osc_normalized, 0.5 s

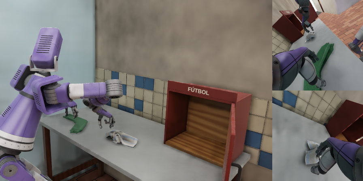R 423 -153 92, 1 0 -100, 90 -45 1, 47, tips 15 15 125, 23 78 125, 6 78 125, -10 40 66. L 359 230 73, 2 1 -100, -29 96 0, 69, tips 15 -5 124, 24 -89 125, 6 -89 125, -10 -40 66. Base. Camera -400 -1351 695, 65 72 -23, 75 -66 3

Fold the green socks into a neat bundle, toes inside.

[0.302, -0.723, -0.002, 0.006, 0.020, -0.107, 0.02, 0.000, 0.000, 0.000, 0.000, 0.000, 0.000, 0.000, 0.000, 0.000, 0.000, 0.000, 0.000, -0.168, -0.489, -0.007, 0.045, 0.011, -0.695, -0.43, 0.000, 0.000, 0.000, 0.000, 0.000, 0.000, 0.000, 0.000, 0.000, 0.000, 0.000, 0.000, 0.000, 0.000, 0.000]
